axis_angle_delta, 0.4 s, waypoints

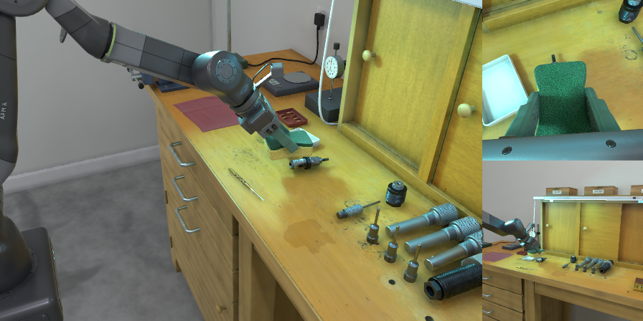R 696 -103 989, 65 -16 -74, -25 -97 0, 50. Camera 248 -827 1472, 36 76 -54, 91 -42 0

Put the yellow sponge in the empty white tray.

position: -0.1 -0.1 -0.1; gripper: 4.9
